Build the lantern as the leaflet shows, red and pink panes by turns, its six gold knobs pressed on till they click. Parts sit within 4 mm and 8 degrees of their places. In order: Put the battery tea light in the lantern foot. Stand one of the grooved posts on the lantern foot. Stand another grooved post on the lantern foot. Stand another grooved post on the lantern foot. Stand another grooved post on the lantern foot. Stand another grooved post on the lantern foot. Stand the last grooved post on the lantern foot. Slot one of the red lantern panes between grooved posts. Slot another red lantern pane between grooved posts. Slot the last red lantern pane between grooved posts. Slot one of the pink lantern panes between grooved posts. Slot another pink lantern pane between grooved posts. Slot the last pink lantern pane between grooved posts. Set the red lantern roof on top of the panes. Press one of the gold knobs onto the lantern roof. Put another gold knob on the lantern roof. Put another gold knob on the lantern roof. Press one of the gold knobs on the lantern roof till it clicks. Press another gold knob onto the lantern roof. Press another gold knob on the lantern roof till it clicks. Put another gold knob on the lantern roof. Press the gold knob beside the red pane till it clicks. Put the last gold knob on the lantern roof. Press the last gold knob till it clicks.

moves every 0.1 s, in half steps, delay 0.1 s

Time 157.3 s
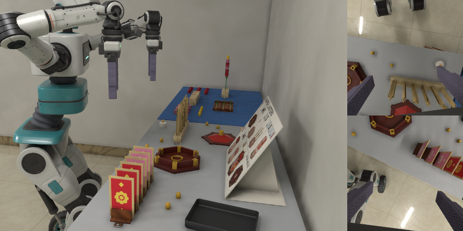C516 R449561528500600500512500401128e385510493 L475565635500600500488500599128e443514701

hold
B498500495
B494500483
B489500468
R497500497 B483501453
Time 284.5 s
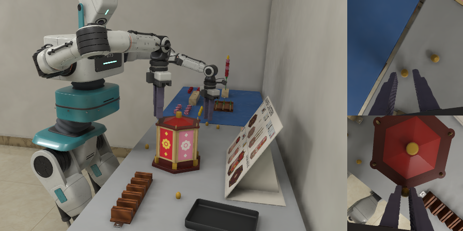C516 R486588553500600500540500408016e442516493 L549630686500600500546500411032e483545717

R500512500 L498516501
R500522500 L496532501
R500526500 L496536501
R500526500 L499528498
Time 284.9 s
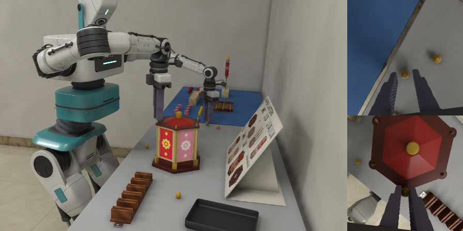C516 R486590553500600500540500408016e442517493 L549633686500600500546500411032e483546717

R500524500 L500516500
R500518500
R497520499
L502500499500500500468
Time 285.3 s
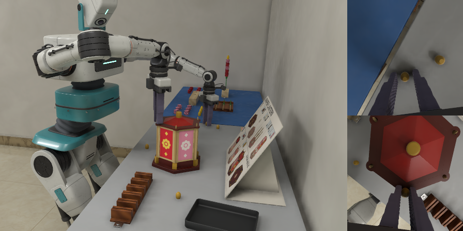C516 R487593554501600500540500408016e443519493 L549637686500600500546500411032e484547717

hold
hold
hold
hold
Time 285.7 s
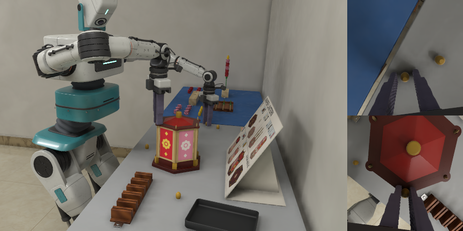C516 R486594553501600500540500408016e443519492 L549637686500600500546500411032e484547717

hold
R500510500 L500500500
R500498500
R499488498e499488503
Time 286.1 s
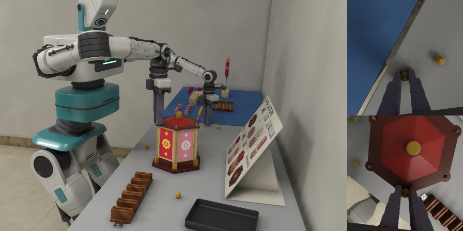C516 R486594553501600500540500408016e443519493 L549637686500600500546500411016e484547717

R500486500
hold
hold
hold
hold
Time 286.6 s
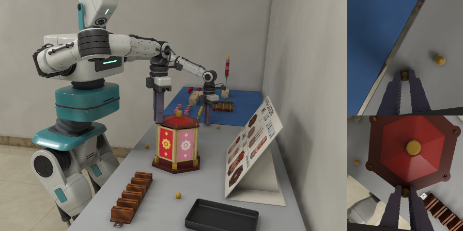C516 R486593553500600500540500408016e443518493 L549637686500600500546500411016e484547717

hold
R500498500
R498498501
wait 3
R500508500
R500514500500500500510
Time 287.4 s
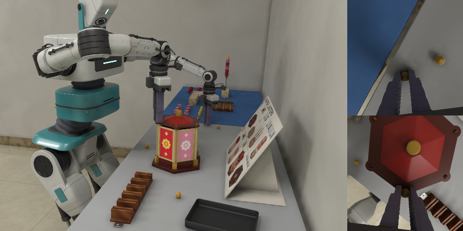C516 R486592554500600500540500408016e443517493 L549637686500600500546500411016e484547717

R500512500500500500509
hold
hold
hold
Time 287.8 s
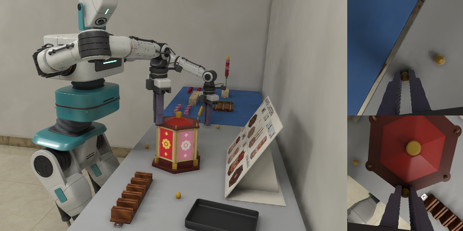C516 R486594554500600500540500408016e443518493 L549637686500600500546500411016e484547717

hold
R500496500 L500496500
R500470496 L500472500
R505448485500500500507 L500448494
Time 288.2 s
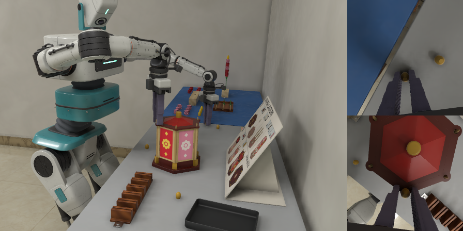C516 R486593553500600500540500408025e443518493 L549636686500600500545500411016e484547717

R517460450 L492442462
R529492415 L487448430
R532524401e467520466 L483452410
R529546406e476526473 L480454402
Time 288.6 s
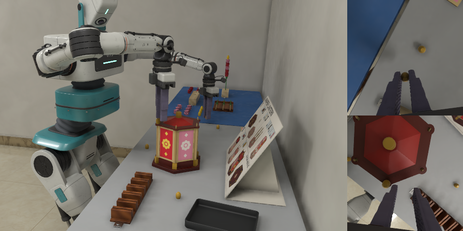C516 R491588541500600500540500408032e438517489 L547624676500600500546500411016e484545717

R529560415e481536475 L480456402
R526568419e486536480 L480456402
R526572419e490536485 L480454402
R526570421e493538488 L480454402
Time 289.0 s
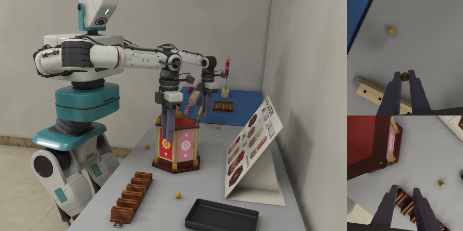C516 R496601522499600500540501408032e433524483 L542614655500600500546500411016e490544711

R526570421e497534493 L480454402
R525572421 L482454400
R525570421 L480456400e538484440
R525568423 L480454402e538476433
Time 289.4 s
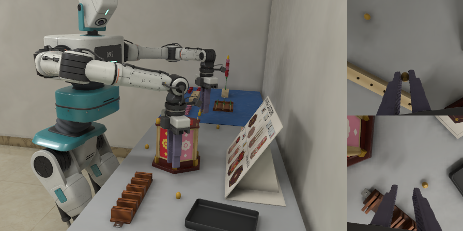C516 R502617504499600500540501408032e433532481 L538604633500600500546500411016e499542699

R520562442 L480458402
R513552463 L482462400
R508526482 L481464398
L480468396
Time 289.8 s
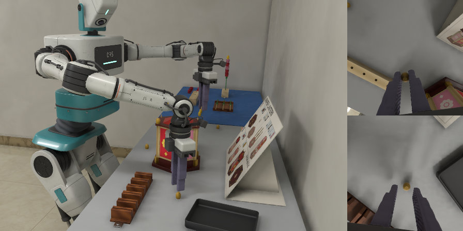C516 R505628493499600500540501408032e434540482 L534596614500600501545501411016e507538683

L480474396
L479478394
R500500500 L479484394e503482406
L480488396
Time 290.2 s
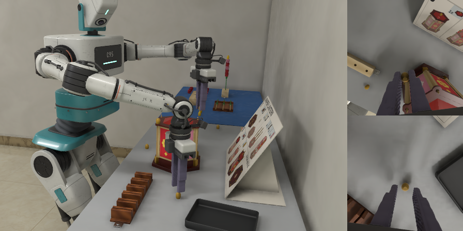C516 R506629493500600500540500408032e434541482 L529589588500600501546501411016e511535662

L482494410
L486498432
L494498464
hold
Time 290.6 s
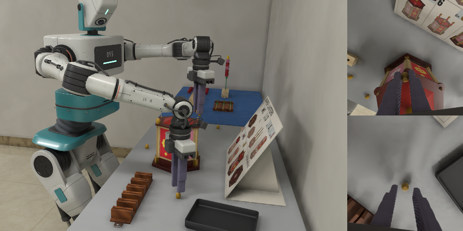C516 R506629493500600500540500408032e434540482 L525588571500600501545501411016e509533644

L500500500
hold
hold
hold
R502518499 L500512500
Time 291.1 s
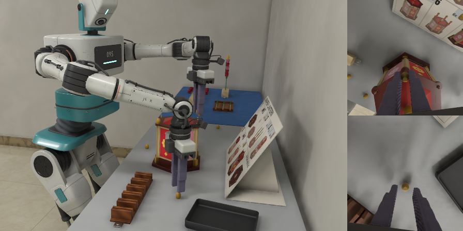C516 R506629493500600500540500408032e434540482 L525588570500600500546500411016e509533643

R503534501 L499524498
R501536502 L499528498
R500528500 L500524500
R500516500 L501522502
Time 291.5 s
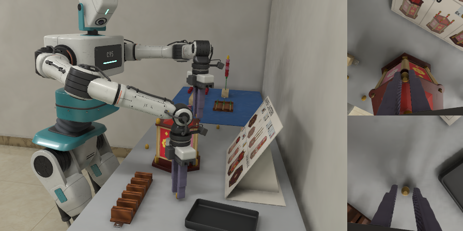C516 R506635493500600500540500408032e435543483 L525592570500600500545500411016e509535643

R500506500 L500520500
L500520500
R502502499500500500468
hold
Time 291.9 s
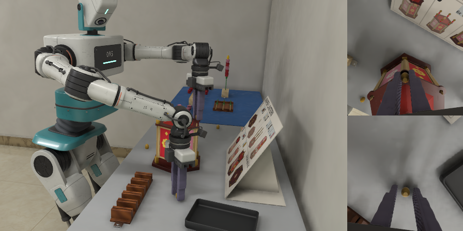C516 R506637493500600500540500408032e436544483 L525594570500600500545500411016e509536643

L501514502
hold
hold
hold
L501512502
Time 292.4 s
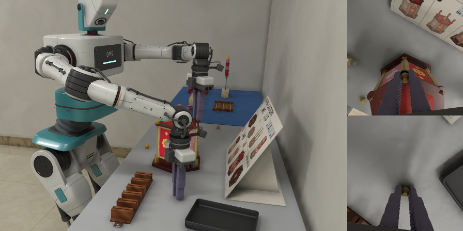C516 R506637493500600500540500408016e436545483 L525594570500600500545500411016e509536643

L501500502
L501490502
L500488500
hold
hold
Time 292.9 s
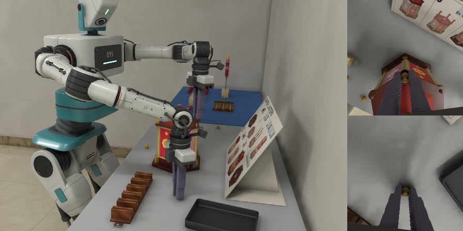C516 R506637493500600500540500408016e436545483 L525592570500600500545500411016e509536643

hold
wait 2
L500504500
L500508500
L500508500
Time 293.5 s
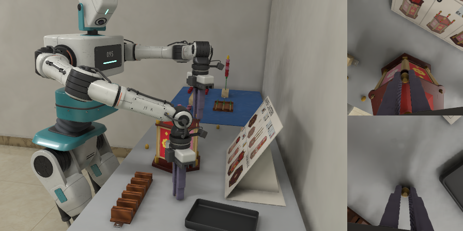C516 R506637493500600500540500408016e436545483 L525593570500600500545500411016e509536643

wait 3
L500500500500500500510
L500500500500500500509
hold
hold
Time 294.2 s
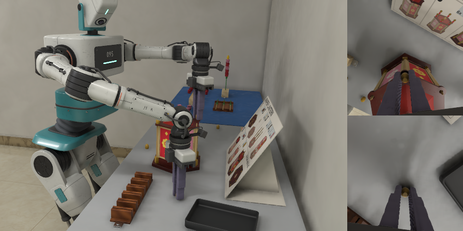C516 R506637493500600500540500408016e436545483 L525594570500600500545500411016e509536643

hold
hold
L500494500
L500480500
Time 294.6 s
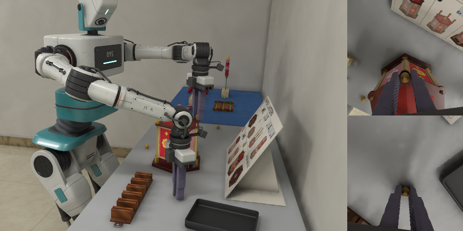C516 R506637493500600500540500408016e436545483 L525594570500600500545500411025e509536643

L500472500e498476501
L500472500e498478501
L500480500
hold
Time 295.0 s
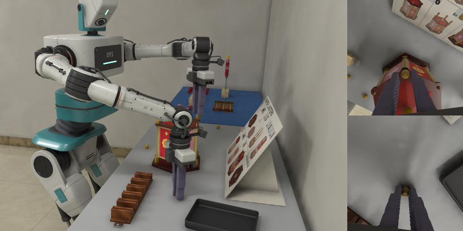C516 R506637493500600500540500408016e436545483 L525588570500600500546500411025e509533643

hold
L500500500500500500476
hold
hold
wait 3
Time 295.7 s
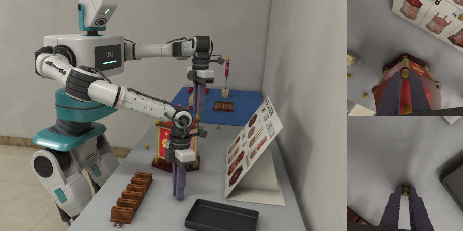C516 R506637493500600500540500408016e436545483 L525587570500600500546500411006e509532642

L500504500
L500514500
L500524500
L500528500
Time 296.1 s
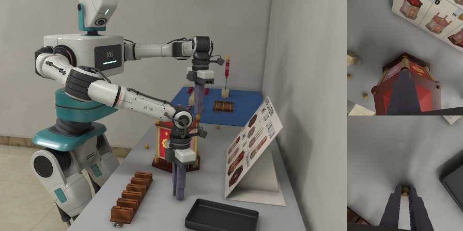C516 R506637493500600500540500408016e436545483 L525589570500600500546500411000e509533642

L500534500
L501536502
hold
hold
hold
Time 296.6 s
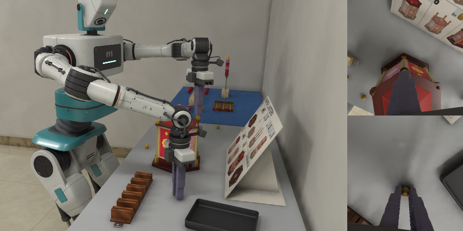C516 R506637493500600500540500408016e436545483 L525589570501600499546499411000e509534643

R502474499 L500508506
R501444504 L504484516501500504532
R500426526e498458494 L518474546501498502500
R496418549e503450501 L528474581500496500500
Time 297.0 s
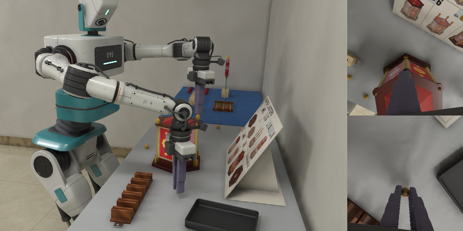C516 R506629494501600500540500408016e434542482 L526587572500600500546500411000e509533644

R495414564 L533488599500496500500
R495416569 L535498598500496500500
R496414571 L534510596500496500500e496504588
R496414571 L534522596500496500500
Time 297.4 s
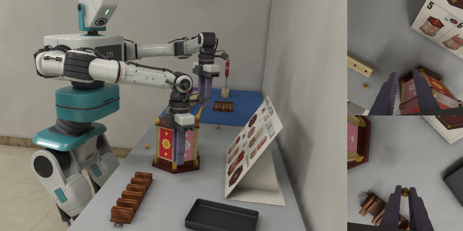C516 R505611508501600499540499408016e435532483 L534585593500600500548500413032e511533661

R496414571 L533534593500496500500
R495420573 L531544589503496501500
R494432582e525462531 L530548587503496501500
R493450591e529466536 L530548587500496500500
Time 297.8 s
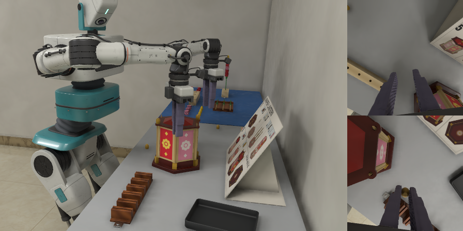C516 R504592524501600500540499408016e438523486 L541593613500600500551500414032e508537678

R495476584e529480534 L531548589500494500500
R495496569e526492528 L532548586
R498504538 L531550584502496499500
R500502511 L530550587502496499500
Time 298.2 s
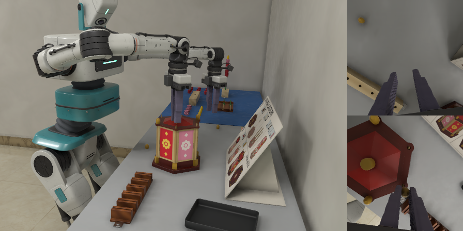C516 R503587539500600499540499408016e444518494 L547602630500600500554500416032e504541691

L530550587500496500500
R500500500 L532548586499496498500
L530548587499494498500
L530548587e481506527
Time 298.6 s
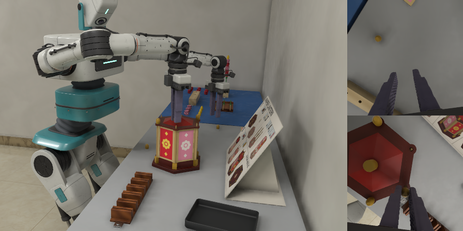C516 R503588541500600500540500408016e444518494 L554615651500600500557500418032e498545700

L530548587502496499500e486506519
L531548582502496499500e491512510
L523546564500496500500e495512504
L514540542
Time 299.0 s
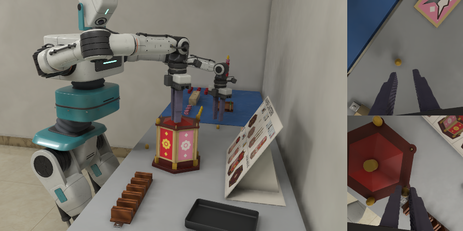C516 R503588541500600500540500408016e444518494 L561625670500600500559500420032e495547704

L507522519
L502508506
L500500500
hold
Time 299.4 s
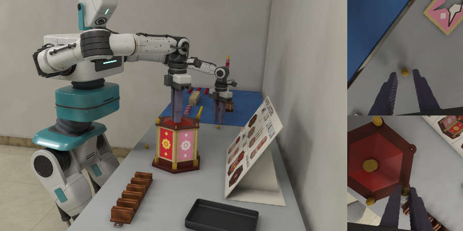C516 R503588541500600500540500408016e444518494 L562630674500600500560500420032e495549704

hold
hold
R502512499 L500516500
R503524501 L500532500
R501528502 L500536500
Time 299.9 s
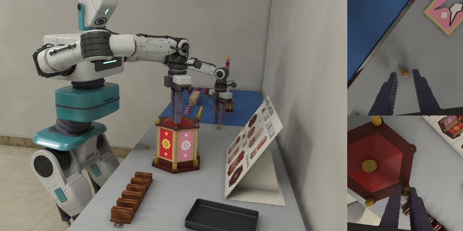C516 R503589541500600500540500408016e444519494 L562632674500600500560500420032e495549704

R500524500 L500530500
R500522500 L500516500
R500520500 L499506498
R497520499
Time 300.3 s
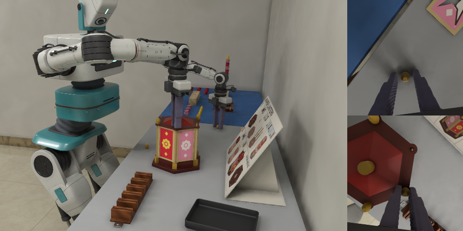C516 R504593541501600500540500408016e445521494 L562637674500600500560500420032e495551703

hold
L502500499500500500468
hold
hold
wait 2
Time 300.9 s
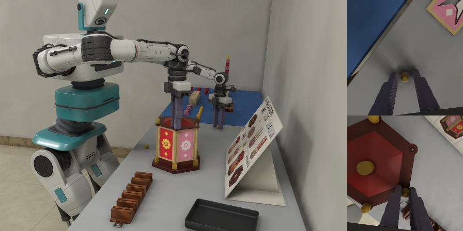C516 R503594541501600500540499408016e445521494 L562637673500600500560500420032e495551703

hold
R500512500
R500502500
R499490498
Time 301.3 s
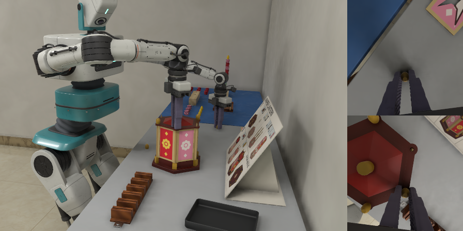C516 R503594541501600500540500408016e445521494 L562637673500600500560500420016e495551703

R500488500
hold
hold
hold
R500504500
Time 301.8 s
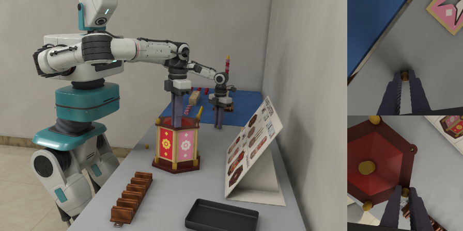C516 R503592541500600500540500408016e445521494 L562637673500600500560500420016e495551703

R500508500
R499508498
hold
hold
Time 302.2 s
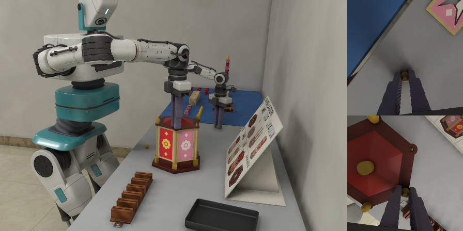C516 R503593541500600500540500408016e445521494 L562637673500600500560500420016e495551703

hold
R500500500501500502510
R500500500501500502508
hold
hold
